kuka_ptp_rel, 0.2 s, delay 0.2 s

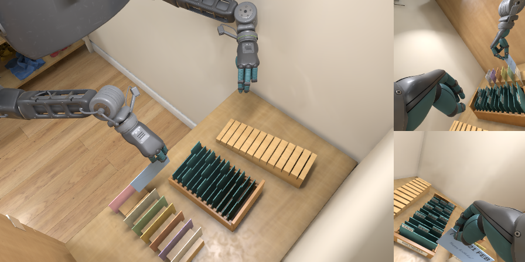R joints -30 13 -39 127 -33 -62 41, 288 -44 253, 6 6 -100, 100 5 7, 0, tips 15 40 124, 24 53 125, 7 53 125, -10 42 57. L joints -36 12 25 118 90 -63 -80, 331 287 292, 35 -37 -86, -60 62 -51, 8, tips 15 -35 124, 24 -58 125, 6 -58 125, -10 -40 66. Torso joints 748. Base. Camera 693 -222 1063, -40 33 -86, 71 70 -7

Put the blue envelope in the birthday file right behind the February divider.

R: PTP_REL {A1 8.31, A2 -1.31, A3 -6.44, A4 -6.19, A5 0.84, A6 -2.60, A7 6.66}
L: PTP_REL {A1 -0.03, A2 0.01, A3 0.03, A4 0.09, A5 -0.01, A6 -0.01, A7 0.08}
